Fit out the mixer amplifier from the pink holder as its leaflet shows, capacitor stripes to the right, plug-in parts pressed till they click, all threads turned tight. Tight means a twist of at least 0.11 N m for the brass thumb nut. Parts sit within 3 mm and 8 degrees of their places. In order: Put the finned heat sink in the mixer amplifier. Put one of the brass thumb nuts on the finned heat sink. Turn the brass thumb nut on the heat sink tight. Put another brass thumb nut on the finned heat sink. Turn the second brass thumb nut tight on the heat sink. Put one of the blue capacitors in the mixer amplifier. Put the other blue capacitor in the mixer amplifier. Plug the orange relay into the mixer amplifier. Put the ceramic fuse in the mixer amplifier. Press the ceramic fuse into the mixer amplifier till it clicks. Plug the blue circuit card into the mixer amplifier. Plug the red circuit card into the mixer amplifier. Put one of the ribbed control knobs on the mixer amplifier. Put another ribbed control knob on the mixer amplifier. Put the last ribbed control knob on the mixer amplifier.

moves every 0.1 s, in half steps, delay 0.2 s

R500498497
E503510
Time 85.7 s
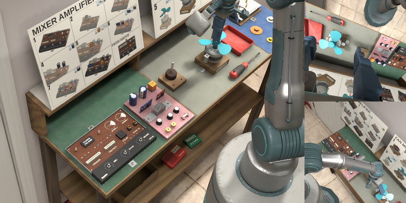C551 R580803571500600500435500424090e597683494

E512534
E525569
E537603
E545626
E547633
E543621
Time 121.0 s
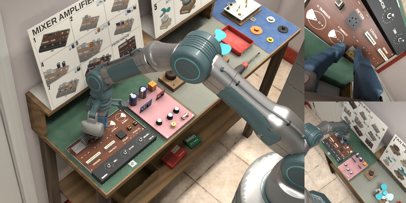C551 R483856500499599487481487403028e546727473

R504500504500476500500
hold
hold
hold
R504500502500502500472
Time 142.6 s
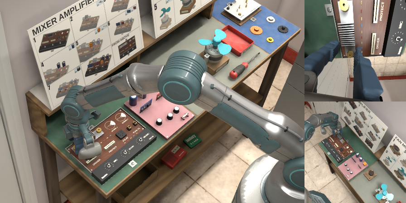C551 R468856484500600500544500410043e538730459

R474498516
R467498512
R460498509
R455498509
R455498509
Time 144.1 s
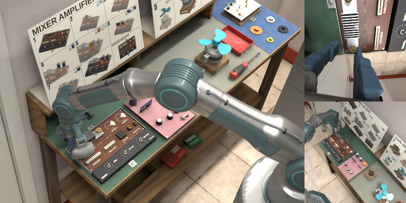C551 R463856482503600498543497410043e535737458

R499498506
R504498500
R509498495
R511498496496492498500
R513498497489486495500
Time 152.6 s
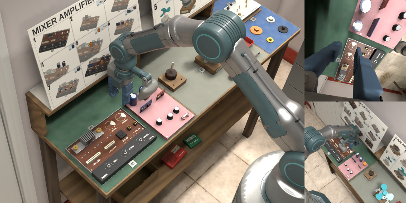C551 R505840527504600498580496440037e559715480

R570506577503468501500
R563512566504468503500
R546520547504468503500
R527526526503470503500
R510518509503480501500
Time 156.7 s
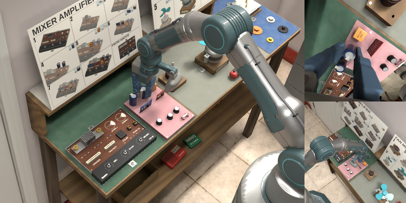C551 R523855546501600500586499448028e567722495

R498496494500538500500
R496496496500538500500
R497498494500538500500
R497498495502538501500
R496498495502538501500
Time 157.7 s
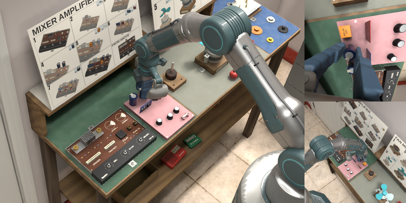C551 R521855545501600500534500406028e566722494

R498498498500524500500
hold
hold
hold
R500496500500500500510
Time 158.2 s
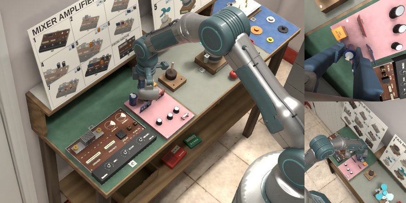C551 R520855544501600500511499401028e565723494

R500496500500500500509
hold
R502498496
R502498496500492500500
R505500494500476500500
R506500497500464502500
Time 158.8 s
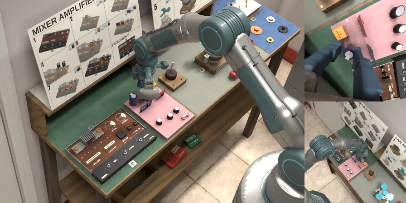C551 R520855544501600499511499401037e565723494

R509498497500460502500
R508496500502460500500
R506496500500458500500
R504498500500458500500
R505498503500460500500
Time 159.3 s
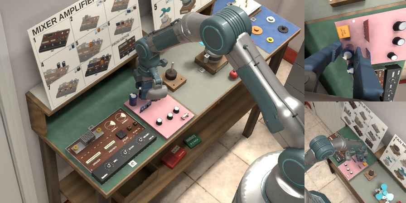C551 R521855544501600500537500407037e566722494

R506498501500460500500
R506498502500460500500
R506498502500460500500
R506498503500460500500
R506496503500460500500
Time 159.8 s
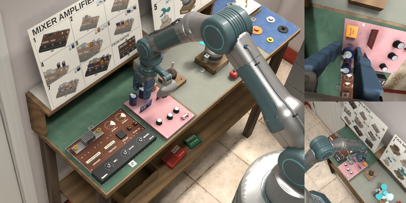C551 R523855545501600500568499427037e567722494

R504496502500460500500
R502496503503460500500
R502498503503460501500
R504498503500468500500
R501498502
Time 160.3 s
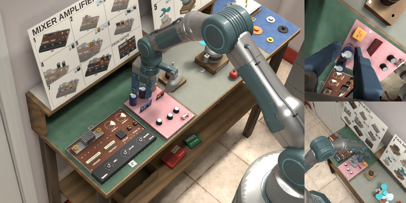C551 R523855546501600500589499455037e567722495

R500498500500496500500
hold
R501496497
hold
hold
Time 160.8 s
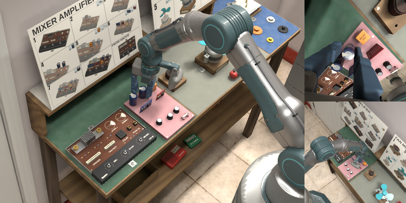C551 R523855547501600500595499468037e567722495

R501498497500500500463
hold
hold
hold
hold
hold
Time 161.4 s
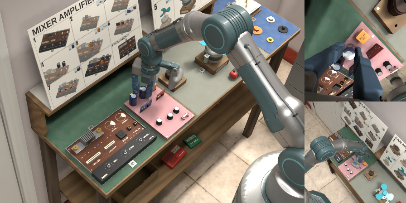C551 R523855547501600500595499468029e567722495

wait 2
R499480498500508500500
R499464498500518500500
R499454498500528500500
R499458496500536500500
R493460490500540500500
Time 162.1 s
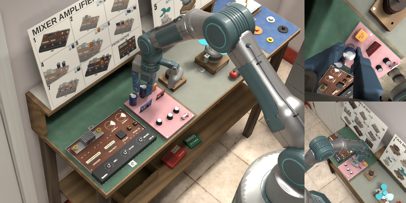C551 R523851547501600500592499460028e568720494

R486458483500542500500
R479464475500542500500
R474472469500540500500
R470482465500540500500
R467486465500540500500
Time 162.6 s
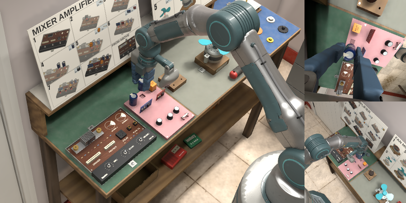C551 R519842543501600500570500429028e568714489

R466488463500540500500
R466490462499540502500
R467492462499542502500
R467494464500542500500
R466494463500540500500
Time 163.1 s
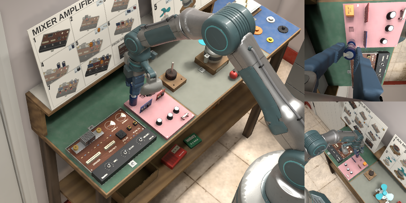C551 R511840535501600500544500410028e565713485

R467496463500540500500
R469498464499540502500
R469500465500542502500
R467500463500542500500
R466500464500540500500
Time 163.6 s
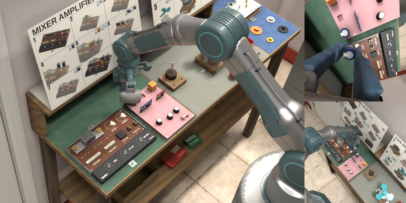C551 R503839526501600500510500400028e561713480

R467502464500540500500
R469504464498540502500
R468508464498542502500
R470510466500542500500
R474516470500540500500
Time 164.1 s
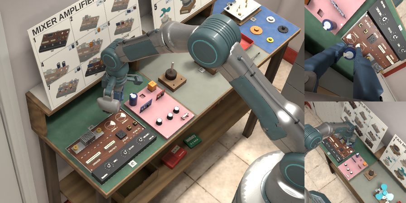C551 R494841517501600499474499403028e556715476

R477522475500540500500
R485526483501540502500
R491526489501540502500
R498524494501540502500
R502522499500542500500
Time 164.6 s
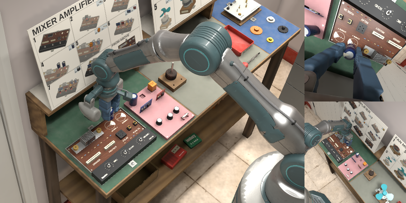C551 R488846511501600500442500419028e551719473

R503516500500542500500
R503512500500538500500
R503506500500524500500
R503500500500510500500
hold
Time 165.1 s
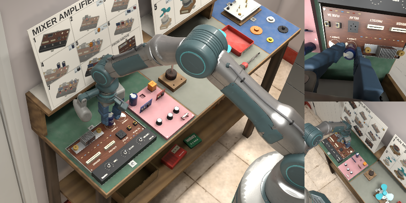C551 R488852511501600499417500444028e549723474

hold
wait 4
R504496501
hold
hold
hold
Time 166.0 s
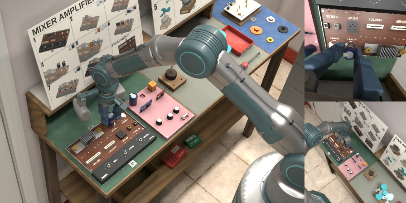C551 R488851511501600499416500445028e549723474

R501502498500504500500
R501508498
R503510499500504500500
R502510501
R502508501
R503506499
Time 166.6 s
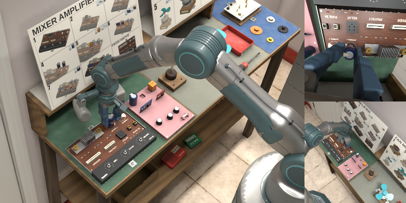C551 R488853511501600499415500447028e549724474

hold
R503500499
hold
hold
R503506499
R503512499
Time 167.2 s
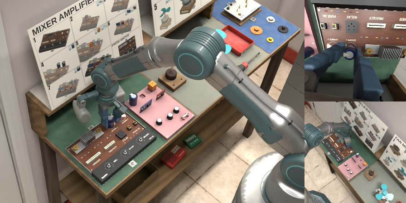C551 R488854511501600499415500447028e548725474

R503516499
R503520499
R502520501
hold
hold
R502506501
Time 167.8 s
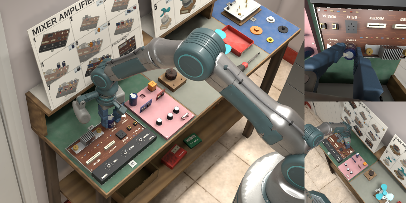C551 R488855511501600500415501447028e548726474

R503494499
R503492499
hold
R502492501
hold
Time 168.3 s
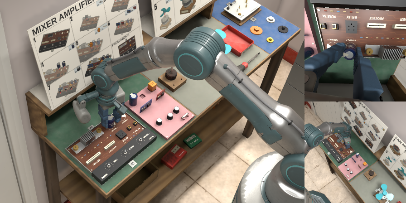C551 R488855511501600499415500447028e548725474

hold
R502492501500500500510
R502492501500500500509
hold
hold
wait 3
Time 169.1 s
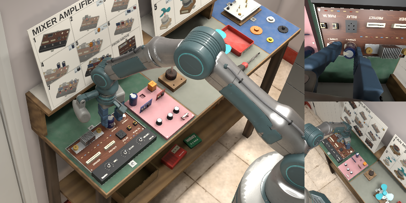C551 R488854511501600499415500447037e548725474

hold
R503496499
R501490498
R501470498
R504448500500496500500
R512450507500484500500
R520468517500470500500
R526482525500462500500
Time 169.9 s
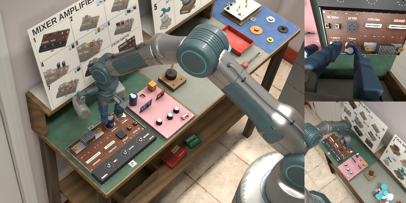C551 R488848511501600499416500446037e550722473

R529490528500460500500
R530494527500460500500
R532494527500460500500
R530494527500460500500
R530494528500460500500
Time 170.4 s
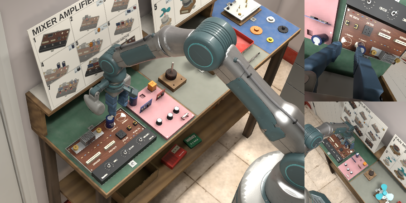C551 R495845518501600499441500419037e555717477

R531496528500460500500
R532498526500460500500
R532498528500460500500
R531496527500460500500
R530496527500460500500
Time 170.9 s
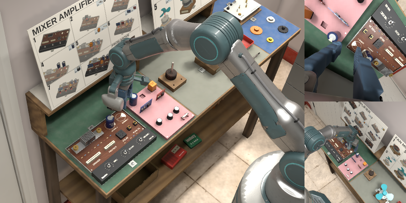C551 R501844524500600499469499405037e558716480

R530498525502460500500
R525500523502460500500
R523500521500460500500
R522498518500460500500
R521498516500460500500
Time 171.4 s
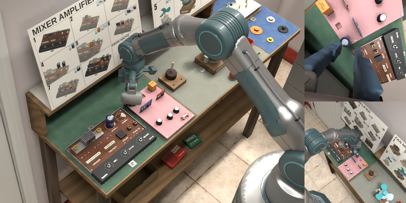C551 R508845531500600500504500400037e562715483

R518498515500460500500
R513500513500460500500
R512502510500458500500
R511502506503462499500
R507500503503476499500
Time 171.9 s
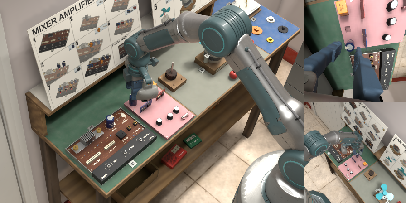C551 R512845535500600499539499408037e564716486

R503498499500490500500
hold
hold
hold
hold
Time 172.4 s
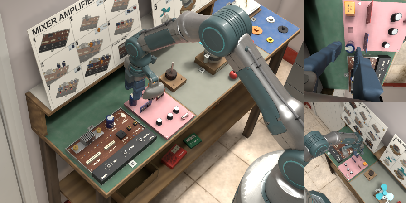C551 R513846536501600500552499415037e564716487

hold
R499498497
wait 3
R503504499500490500500
R504512500500482500500
R504522500
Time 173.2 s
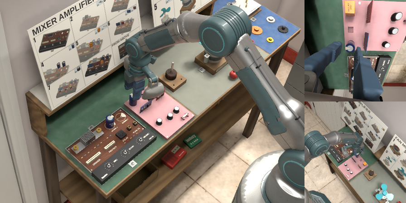C551 R513846536501600500552499415037e564716486

R503528500502494501500
R502530497
R502530497
R501522498
R500514500
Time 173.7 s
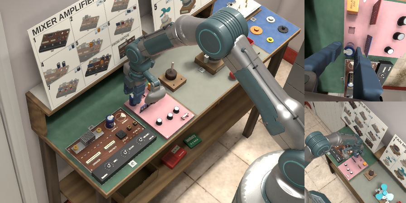C551 R513852536500600500559500419037e563719488

hold
hold
hold
R501498498500500500463
hold
hold
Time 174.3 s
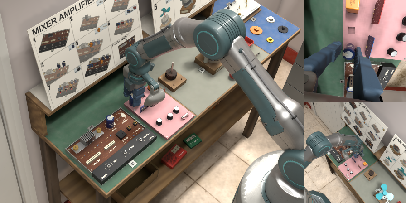C551 R513855536500600500559500419037e562721489

hold
hold
hold
R501484498500508500500
R500472497500516500500
R495472494500528500500
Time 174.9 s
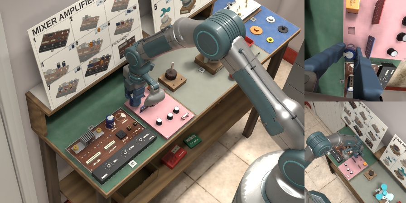C551 R513855536501600500559500419028e562722489

R492482487500534500500
R488492486500538500500
R486494484500540500500
R483494480500540500500
R482494479500538500500
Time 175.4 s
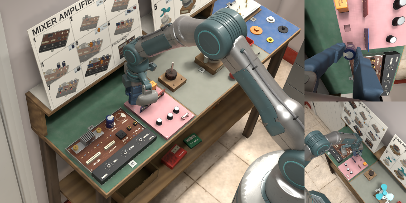C551 R511851534501600500535500406028e562719487

R481496478500538500500
R482498478500540500500
R481498477500540500500
R481496479500540502500
R482496480500538502500
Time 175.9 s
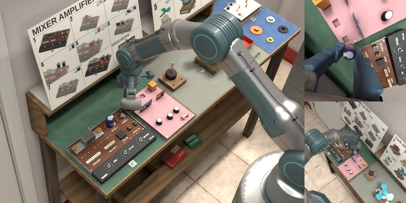C551 R506851528501600500498500400028e559719484

R484496479500538500500
R485498480500538500500
R486498483500540500500
R487498485500540500500
R489496487500540500500
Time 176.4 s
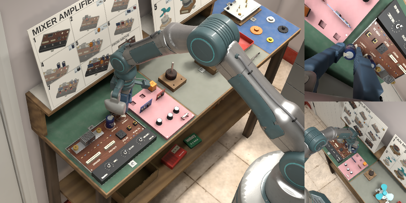C551 R502851524501600500468500405028e557720481

R490498487501540502500
R490498490501540502500
R491498489500538500500
R493498490498538501500
R496502493498540501500
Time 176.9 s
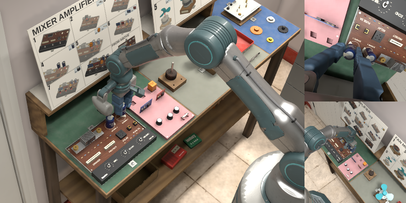C551 R498851521501600500437500422028e555720480

R499502496500538500500
R500500497500524500500
hold
hold
hold
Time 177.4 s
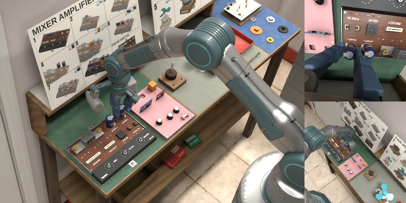C551 R497852520500600499418500443028e554721479

hold
R503502500
R503508500500502500500
R503510500
R501510498
R501508498
R501508498
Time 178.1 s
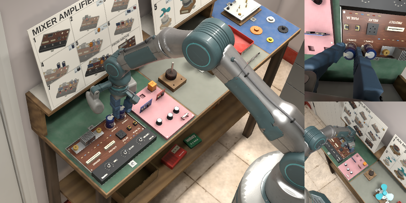C551 R497853520500600499417500443028e554722480

hold
hold
R503508499
R503514499
R503518499
R503522499500500500500
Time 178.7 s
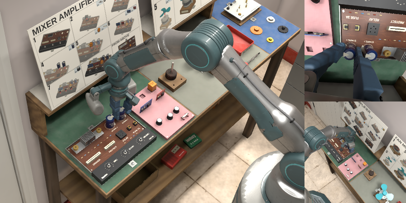C551 R497854520500600499417500444028e553723480

R503522499
hold
hold
R501508498
R501494498
R503492499
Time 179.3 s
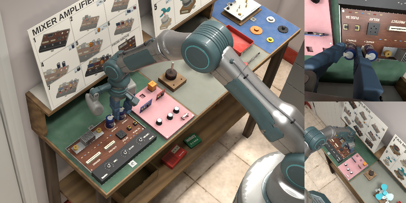C551 R497855520501600500417501444028e552724480

hold
hold
R501492498500500500510
R501492498500500500507
hold
hold
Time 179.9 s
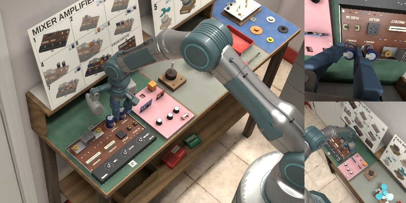C551 R497855520501600500417500444028e553723480

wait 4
R504498501
hold
hold
R503498499
R503492499
R501470498
R505444503
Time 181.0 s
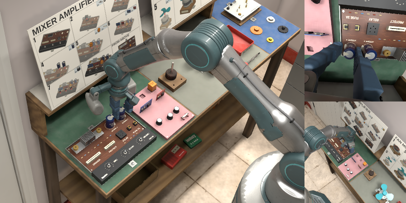C551 R497854520501600499417500444035e553723480

R524434526500496500500
R549444553500492500500
R571458579500490500500
R577482588500490500500
R576498592500490500500
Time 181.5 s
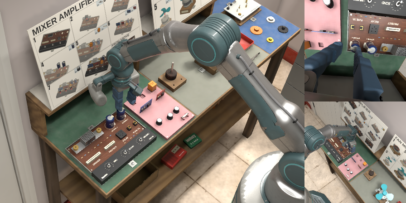C551 R501844525501600500419500442035e558716480

R575502592500490500500
R574506586501490498500
R569514576501490498500
R547526552501490498500
R525534528501490499500
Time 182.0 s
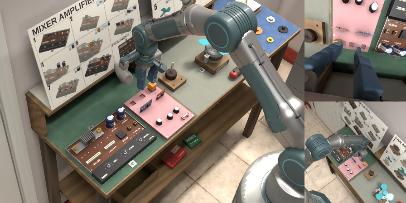C551 R520842547500600499424499434035e569716492

R507524510
hold
hold
hold
hold
